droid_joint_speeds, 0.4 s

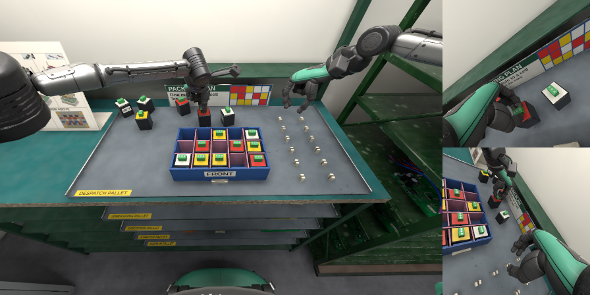R joints 112 62 -106 96 103 -51 -9, 557 -231 161, 0 0 -100, 76 65 0, 25, tips 15 26 125, 24 67 126, 6 66 126, -10 40 66, -21 40 59. L joints 100 21 -102 77 59 -68 77, 639 57 97, 1 0 -100, -98 -20 -1, 9, tips 15 -35 124, 24 -58 125, 6 -58 125, -9 -40 61, -21 -40 55. Torso joints 270. Base. Head -1 43. Camera 125 -1 461, 66 -1 -75, -1 -100 0

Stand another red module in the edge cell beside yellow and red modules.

[0.00, 0.00, 0.00, 0.00, 0.00, 0.00, 0.00, 0.74, 0.000, 0.000, 0.000, 0.000, 0.000, 0.000, 0.000, 0.000, 0.000, 0.000, 0.000, 0.000, 0.000, 0.000, 0.000, 0.01, 0.00, 0.01, 0.00, 0.01, -0.01, -0.01, 1.00, 0.000, 0.000, 0.000, 0.000, 0.000, 0.000, 0.000, 0.000, 0.000, 0.000, -0.002, -0.007, 0.000, -0.003, -0.005, 0.000, 0.000, 0.000, 0.000, 0.00, 0.00]
